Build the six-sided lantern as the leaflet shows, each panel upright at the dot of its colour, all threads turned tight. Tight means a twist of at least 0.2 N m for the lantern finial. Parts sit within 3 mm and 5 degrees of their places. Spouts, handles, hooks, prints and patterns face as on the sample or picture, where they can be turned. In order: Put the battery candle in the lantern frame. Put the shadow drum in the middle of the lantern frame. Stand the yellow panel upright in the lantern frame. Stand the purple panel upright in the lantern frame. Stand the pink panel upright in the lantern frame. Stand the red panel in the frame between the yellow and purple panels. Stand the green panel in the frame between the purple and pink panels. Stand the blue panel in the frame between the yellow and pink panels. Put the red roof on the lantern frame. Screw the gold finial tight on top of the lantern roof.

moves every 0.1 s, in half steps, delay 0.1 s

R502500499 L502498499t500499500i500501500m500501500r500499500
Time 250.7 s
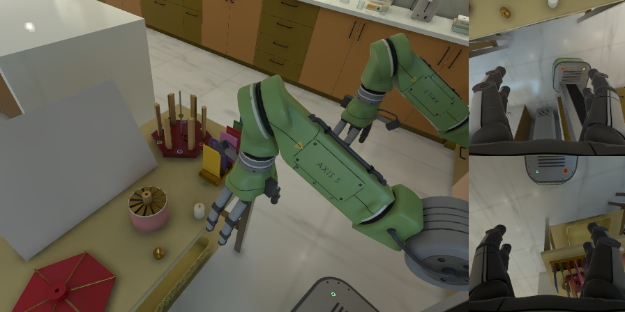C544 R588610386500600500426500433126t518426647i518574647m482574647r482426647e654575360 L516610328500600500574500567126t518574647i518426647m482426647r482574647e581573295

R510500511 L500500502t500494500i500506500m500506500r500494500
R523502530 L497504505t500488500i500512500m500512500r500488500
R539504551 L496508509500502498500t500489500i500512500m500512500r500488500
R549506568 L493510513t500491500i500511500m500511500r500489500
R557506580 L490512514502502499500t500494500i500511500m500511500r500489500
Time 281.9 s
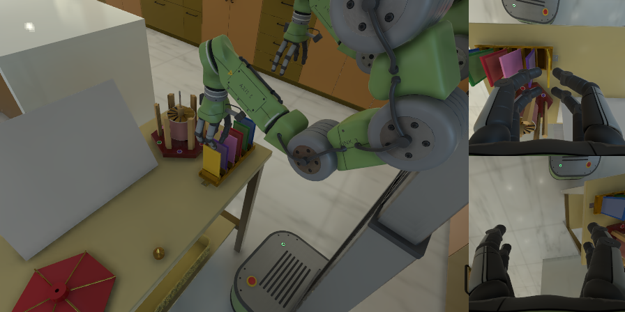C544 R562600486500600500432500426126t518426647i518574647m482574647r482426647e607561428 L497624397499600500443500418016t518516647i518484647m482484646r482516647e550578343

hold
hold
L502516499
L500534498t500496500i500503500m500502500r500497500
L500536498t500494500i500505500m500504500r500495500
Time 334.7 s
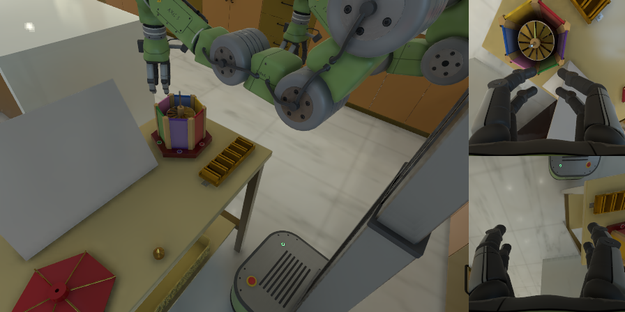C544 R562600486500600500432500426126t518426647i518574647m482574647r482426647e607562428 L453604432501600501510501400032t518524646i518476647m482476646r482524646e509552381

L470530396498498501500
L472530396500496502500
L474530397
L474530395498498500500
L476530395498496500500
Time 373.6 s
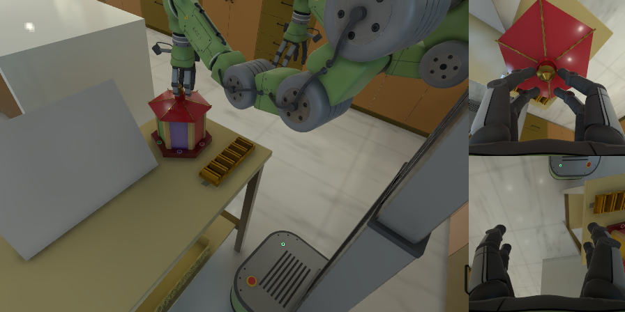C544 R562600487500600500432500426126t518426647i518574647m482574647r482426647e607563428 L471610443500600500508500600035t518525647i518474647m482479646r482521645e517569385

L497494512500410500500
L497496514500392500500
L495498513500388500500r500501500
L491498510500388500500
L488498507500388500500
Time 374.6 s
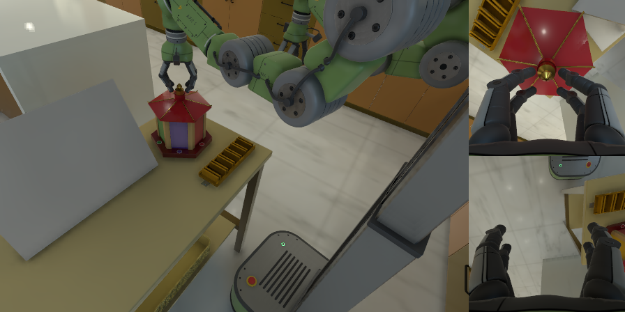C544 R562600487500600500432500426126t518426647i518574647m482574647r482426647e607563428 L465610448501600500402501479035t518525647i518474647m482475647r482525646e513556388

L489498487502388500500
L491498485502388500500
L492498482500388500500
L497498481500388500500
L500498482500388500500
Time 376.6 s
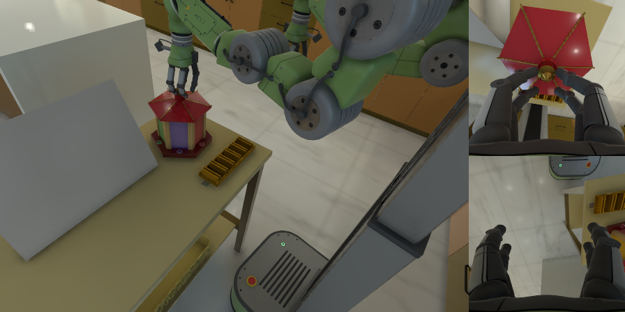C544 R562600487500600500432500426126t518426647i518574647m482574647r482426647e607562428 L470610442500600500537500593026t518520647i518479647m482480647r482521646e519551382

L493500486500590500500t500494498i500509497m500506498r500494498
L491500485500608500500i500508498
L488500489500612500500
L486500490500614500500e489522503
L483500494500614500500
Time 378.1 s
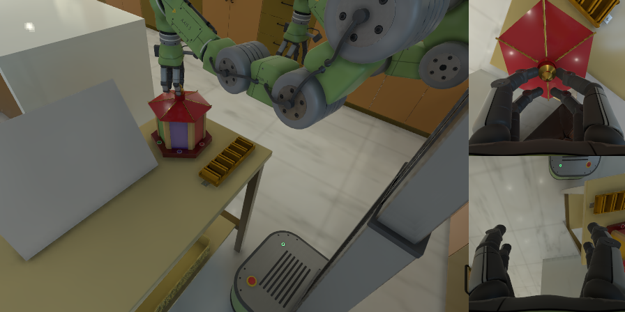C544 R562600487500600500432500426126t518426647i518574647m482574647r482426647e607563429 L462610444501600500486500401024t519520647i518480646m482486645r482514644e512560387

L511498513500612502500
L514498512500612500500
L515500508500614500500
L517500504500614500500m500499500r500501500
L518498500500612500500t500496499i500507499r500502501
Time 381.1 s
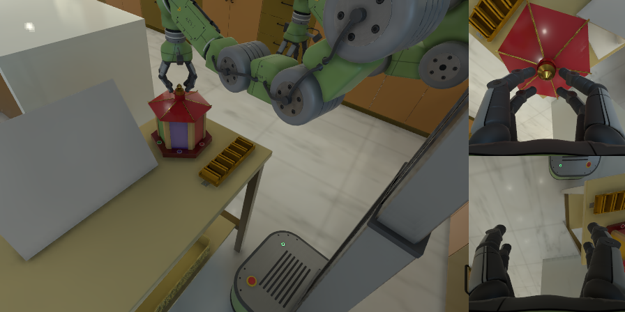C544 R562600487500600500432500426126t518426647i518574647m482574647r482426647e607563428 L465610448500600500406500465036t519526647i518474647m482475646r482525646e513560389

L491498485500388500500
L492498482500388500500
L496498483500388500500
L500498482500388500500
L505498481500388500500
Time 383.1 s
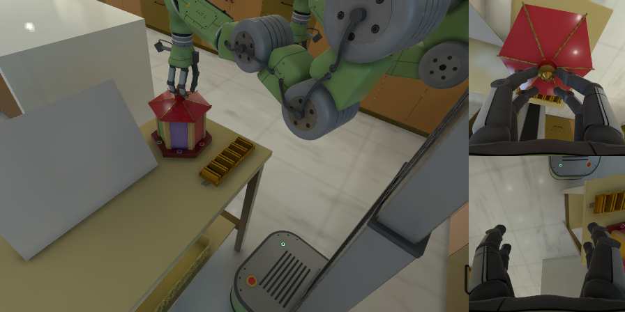C544 R562600487500600500432500426126t518426647i518574647m482574647r482426647e607563429 L471610442500600500535501594026t519520647i518479647m482478646r482520646e519545382

L491500485500606500500m500506498r500495498
L489500487500612500500t500494498i500507498r500496499
L486498488500612500500m500502500r500498500
L485498492500612500500
L484498496500612500500
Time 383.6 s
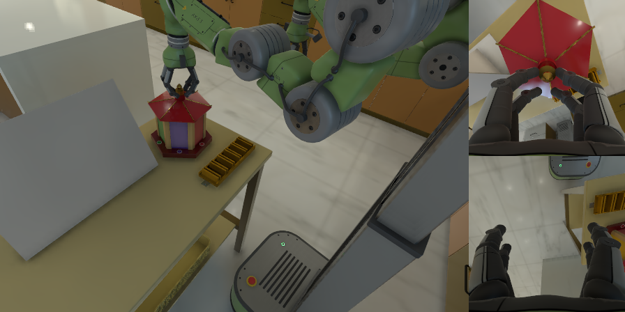C544 R562600487500600500432500426126t518426647i518574647m482574647r482426647e607563429 L468610440500600500596500528024t519520646i518480646m482484644r482515645e518549381

L484498500500614500500
L485500503500614500500t499495499i500506498m500499500r500501500
L486498507500612500500i500506498m500499500r500500499
L489498510500612500500t499496499r500501500
L491498512500612500500t500494498
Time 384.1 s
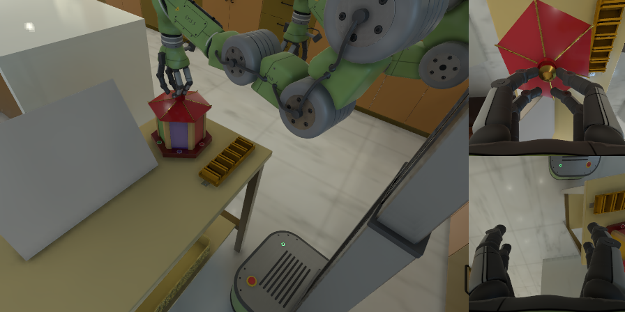C544 R562600487500600500432500426126t518426647i518574647m482574647r482426647e607563429 L463610441500600500570500429024t519521647i518480646m482484645r482515645e515553383

L495498513502612500500m500501500r500500501
L501498515502612500500t500495498m500500501
L504498515500614500500t500495498i500507498m500501500r500499500
L507498514500614500500
L511498513500612500500m500500499
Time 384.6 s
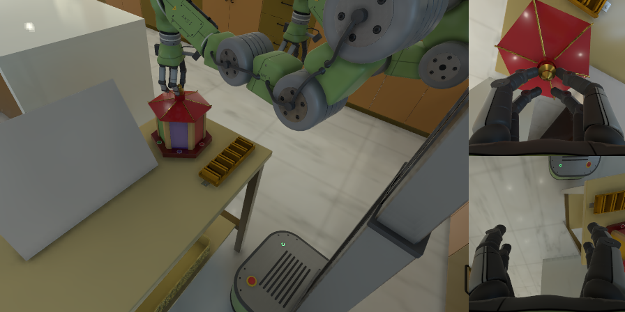C544 R562600487500600500432500426126t518426647i518574647m482574647r482426647e607563428 L462610445500600500471500404024t519520646i518480647m482484645r482515645e512555386

L514498510500612500500
L515498506502612500500t499496499i500506498m500499500r500501500
L517498504502614500500t499495499i500507498
L518498500500612500500t499496499
L517500498500612500500t500496499i500506498r500501500
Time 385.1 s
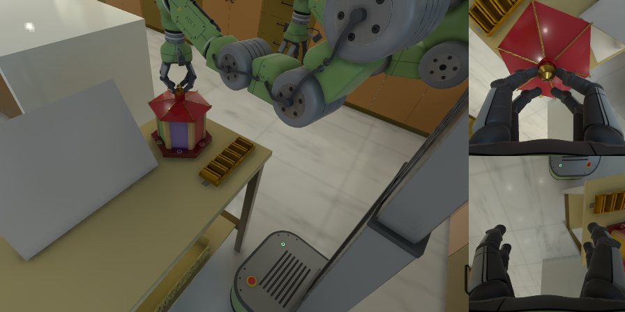C544 R562600487500600500432500426126t518426647i518574647m482574647r482426647e607563428 L465610448500600500402501479024t519520646i518479647m482484645r482515645e513559388

L518500494500614500500i500507498
L517498490500612500500i500506498
L514498487500612500500i500507498
L512498484500612500500r500499500
L508500483500612500500t500498499i500503499
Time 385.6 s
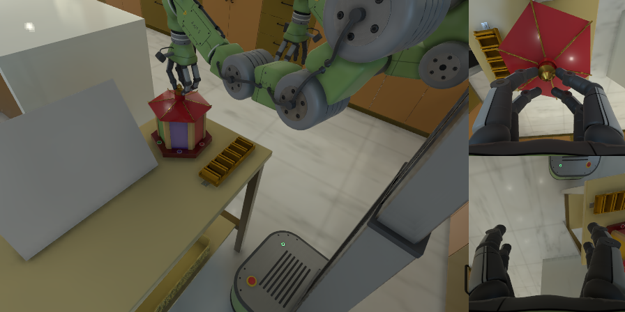C544 R562600487500600500432500426126t518426647i518574647m482574647r482426647e607563428 L470610446500600500435500576024t519520646i518479646m482484645r482516645e516565387

L505500481500612500500t500501500i500499500r500501500
L503498486500578500500t500501500m500499500r500502500
L504498493500532500500t500501500i500498500m500498500r500503500
Lt500502500i500497500m500497500r500503500
Lt500504500i500496500m500495500r500504500
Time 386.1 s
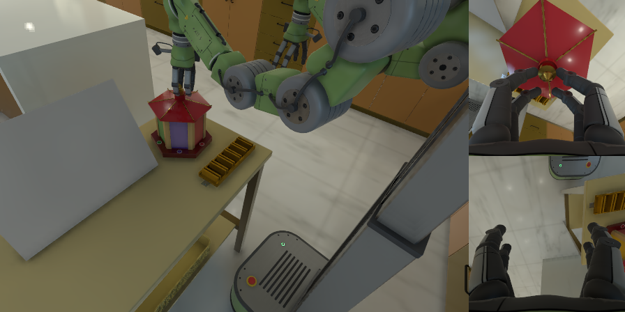C544 R562600487500600500432500426126t518426647i518574647m482574647r482426647e607563429 L471610443500600500508500600027t519521647i518478647m482483645r482517645e517569385

L500500498r500505500
Lm500496501r500505501
L500498500500482500500m500496501r500504501
L500496508500438500500m500497501r500503501
L499494514500402500500t500495500i500505500m500502501r500497501
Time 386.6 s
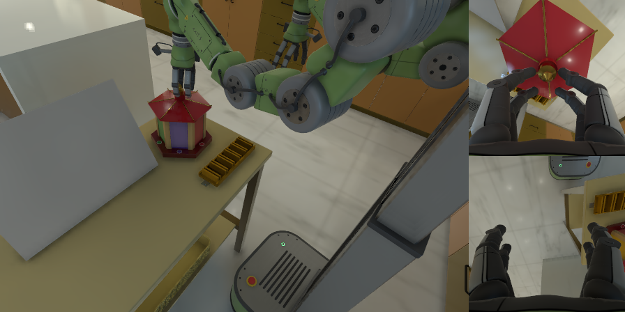C544 R562600487500600500432500426126t518426647i518574647m482574647r482426647e607563429 L471610443500600500502500600035t519525647i518475647m482477645r482523646e517569385

L497496514500390500500t500490500i500510500m500509501r500491501
L495498511500406500500t500494498i500509497m500508498r500492498
L497498505500450500500t500483493i500526489m500525490r500475489
L500500498t500472485i500541476m500537478r500463477
Lt500467481i500546470m500537475r500463474
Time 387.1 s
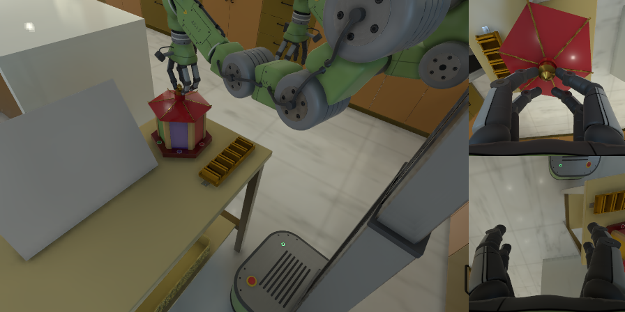C544 R562600487500600500432500426126t518426647i518574647m482574647r482426647e607563428 L470610447501600499430501571023t519519646i518480646m482488643r482512644e516563387

L500498498t500466481i500546470m500530479r500470479
L500502498r500470480
L503504495501516502500
L507506489500558500500
L507506487500578500500
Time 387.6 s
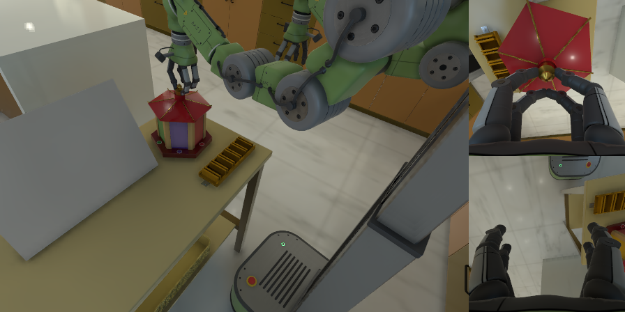C544 R563600486500600500432500426126t518426647i518574647m482574647r482426647e607563428 L470611447500600500433500574020t519517645i518481645m482495641r482504640e516564387

L505506489500554500500
L502506492500526500500t499468482i500546471m500529480r500471480
L501506496500512498500
L501506496499506498500
hold
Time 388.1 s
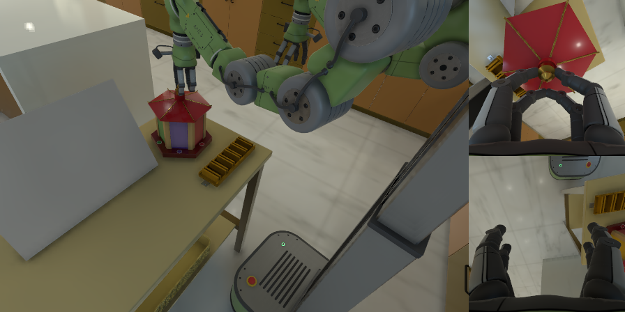C544 R563600486500600500432500426126t518426647i518574647m482574647r482426647e607563429 L471611445500600500468500595020t519517645i518481645m482495641r482504641e517567386

L501506496500502500500
hold
hold
L501506494500522498500
L502506490500540498500
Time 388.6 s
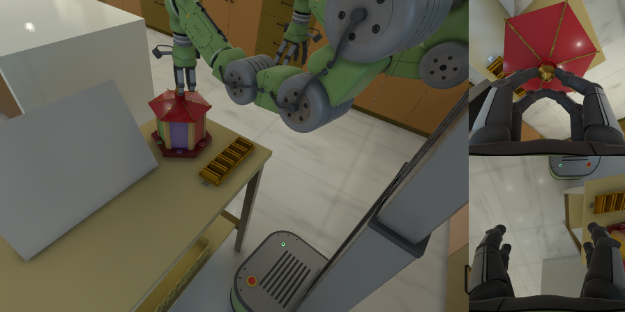C544 R563600487500600500432500426126t518426647i518574647m482574647r482426647e607563429 L471611445499600500469500595020t519517645i518481645m482495641r482504641e517567386

L502506492500536500500
L501506494498522500500
L501506494499512498500
L501506496500508498500
hold
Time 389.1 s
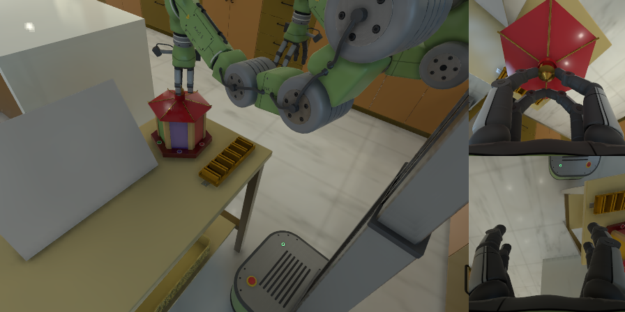C544 R563600486500600500432500426126t518426647i518574647m482574647r482426647e607563429 L471611444499600500493500600020t519517645i518481645m482495641r482504641e517568385

hold
L501504496t500475488i500536481m500523486r500478486
L501500496t500491497i500514496m500508496r500492496
Lt500501500i500500501m500500501r500500501
Li500499500m500499500r500501500
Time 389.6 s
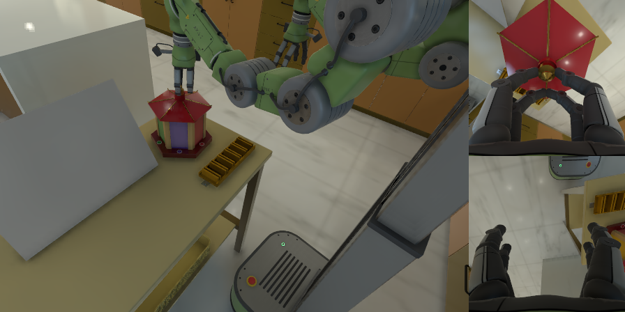C544 R562600487500600500432500426126t518426647i518574647m482574647r482426647e607563429 L471611444500600500495500600022t519518646i518480646m482494641r482505641e517568385

Lt500501500i500499500m500499500r500501500
Lt500501500i500499499m500499499r500501499
L500500498t500505500i500496500m500493501r500507501
L500498498500494500500t499507500i500495500m500488503r500513503
L499494504500464500500m500487504r500515504
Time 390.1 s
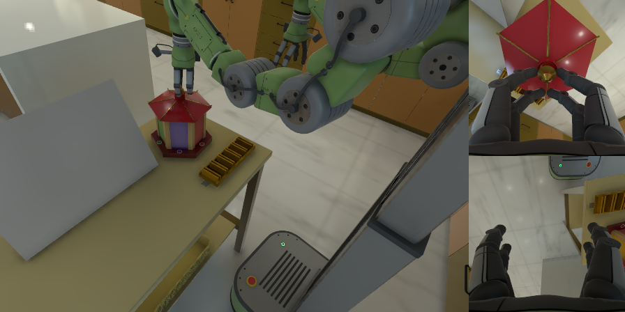C544 R562600487500600500432500426126t518426647i518574647m482574647r482426647e607563429 L471611444500600500495500600030t519523646i518477646m482489642r482510642e517568385

L498492510500432500500t500498501i500503500m500496504r500504504
L498492510500418500500t500490500i500510500r500500502
L496496509500422500500t500489500i500511500m500503501r500498501
L499500506500452500500t500495500i500505500m500504500r500496500
L500500500t500495498i500511496m500510496r500491497
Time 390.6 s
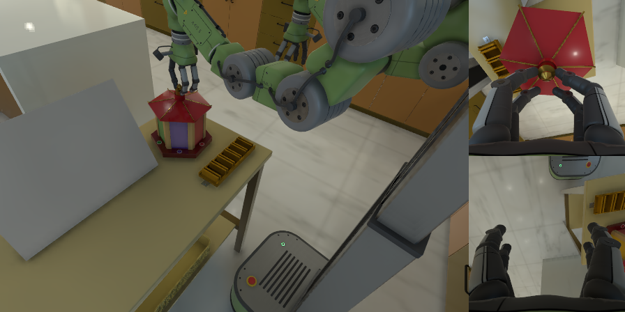C544 R562600487500600500432500426126t518426647i518574647m482574647r482426647e607563429 L470610446500600499438501579024t518519647i518479648m482482647r482518646e516563387

Lt500483492i500529486m500527487r500473488
Lt500471484i500543473m500538475r500462476
L500502498t500471484i500543473m500530479
L502504499502506500500t500471485i500543474m500528481r500471481
L506504491500544500500t500472486i500542476m500527483r500473482
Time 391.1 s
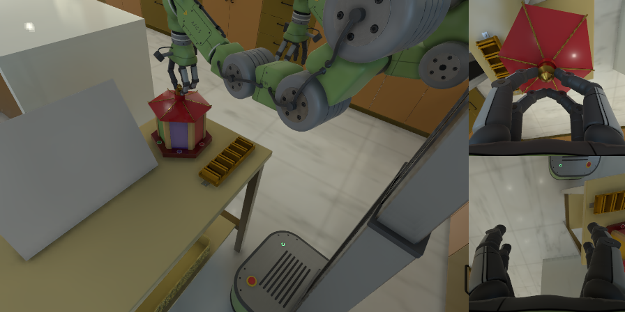C544 R562600487500600500432500426126t518426647i518574647m482574647r482426647e607563429 L470611446500600500437500578021t518517645i518481646m482495641r482505642e516563387

L507506487500578500500t500473486
L505508489500564500500i500541476r500473483
L504506493500532500500t500474487i500541477
L501506494500516500500m500526483r500474483
L501506496
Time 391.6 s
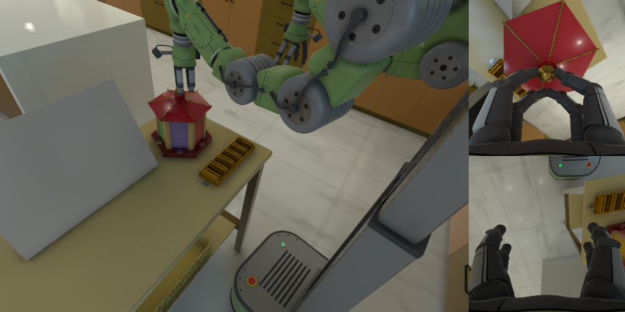C544 R563600486500600500432500426126t518426647i518574647m482574647r482426647e607563429 L471611445499600500475500597020t519517645i518481646m482496642r482505642e517566386

L501506496499504498500
Le498510501
hold
Lt499474488i500540478m500525484r500474484
Lt499480492i500531485m500520489r500480489
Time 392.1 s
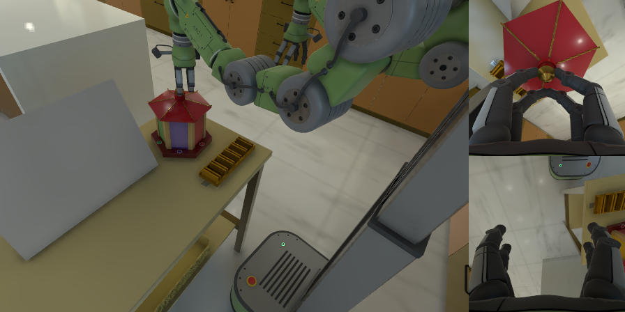C544 R563600486500600500432500426126t518426647i518574647m482574647r482426647e607563429 L471611445500600500477500597021t519517645i518481646m482496642r482505642e517567386

L501502496t500493498i500512497m500507497r500493497
L501500496t500501500i500500501m500499500r500501500
Li500499500
Lt500501499i500499499m500499499r500501499
L502500499t500502499i500498499m500499499r500501499
Lt500506500i500495500m500492501r500508501
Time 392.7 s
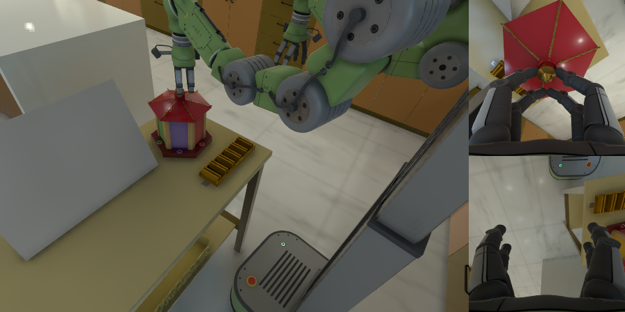C544 R562600487500600500432500426126t518426647i518574647m482574647r482426647e607563429 L471611445500600499478501598026t519520645i518478647m482493642r482508643e517567386

Lt500507501i500494500m500486503r500513503
L500498498502496500500t499504501i500496500m500485504r500514503
L500494500502474500500t499501501i500499500m500489503r500510503
L499492504500450500500t499498501i500503500m500499502r500500502
L499494506500440500500t500493500i500509500
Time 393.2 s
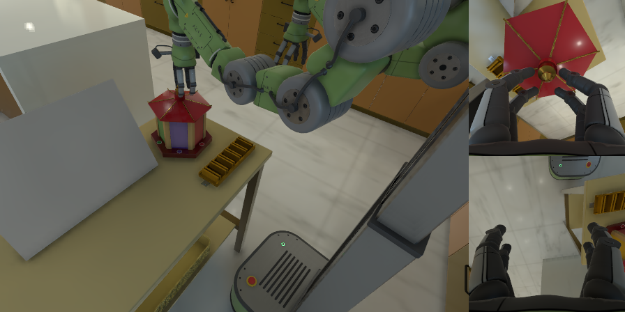C544 R562600487500600500432500426126t518426647i518574647m482574647r482426647e607563428 L470610445500600500465500594037t518526646i518473647m482478646r482522646e517566386

L497496505500444500500t500489500i500512500m500504500r500496500
L497498503500466500500t500495500i500506500m500505500r500495500
L500500498t500501500i500500499m500505500r500495500
Lt500497499i500504499m500501500r500499500
L502502499500500500500t500484494i500521492m500516493r500483493
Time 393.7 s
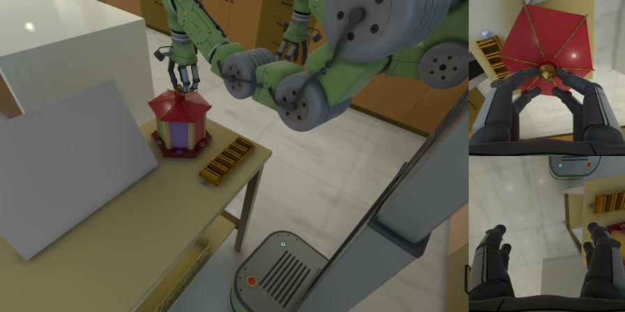C544 R562600487500600500432500426126t518426647i518574647m482574647r482426647e607563429 L470610446500600500436500577026t518521647i518479647m482484646r482516647e516563387

L500502498t500472487i500537482m500531482r500468482
L503504497500508500500t500466481i500545472m500537475r500462474
L506506491500544500500t500469483i500542475m500526483r500474482
L507506487500578500500t500472486i500540478m500523487r500477486
L507506487500564500500t500473487i500539479m500522488r500478487
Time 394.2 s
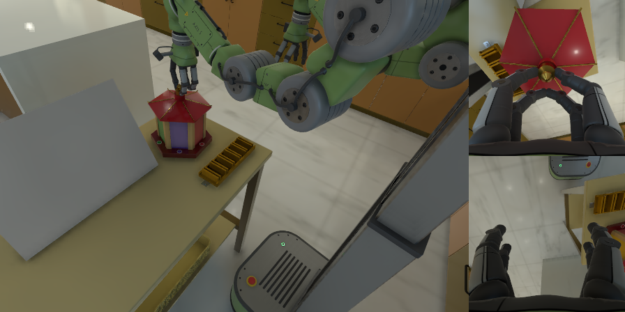C544 R562600487500600500432500426126t518426647i518574647m482574647r482426647e607563428 L470611445500600499454500589020t519517646i518481646m482495641r482504641e516565386

L508506494500534498500i500537480m500521488r500479487
L507506496500516498500t499474487r500479487
L507504498500508500500t498475488i500536481m500520489r500480488
Lt498476489i501535482m500519489r500481489
L505506497
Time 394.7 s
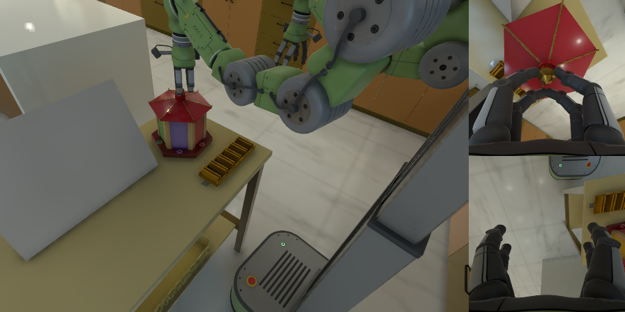C544 R562600486500600500432500426126t518426647i518574647m482574647r482426647e607563428 L470611445499600500477500597020t520517646i518481646m482495642r482505642e517567385

Li501534483m500518490
hold
hold
Lt499477489i501534483r500482489
Lt499478490i501532484m500517491r500483490
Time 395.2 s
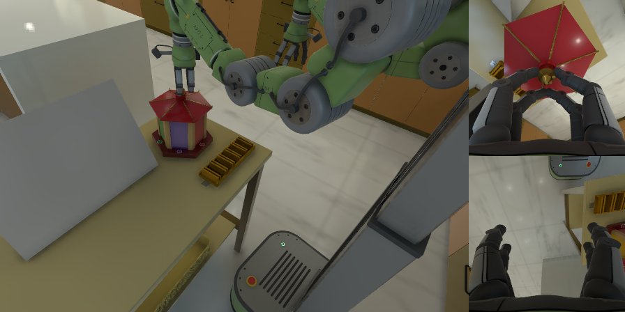C544 R562600486500600500432500426126t518426647i518574647m482574647r482426647e607563429 L470611445499600500477500597020t519517646i518481646m482495642r482505642e517567385

L503502497t500489496i501516494m500508496r500491496
L503500497t500501500i500500501m500501500r500499500
L503500497i500499500m500499500r500501500
Lt500501500i500499500m500499500r500501500
Lt500501500i500499500m500498500r500502500
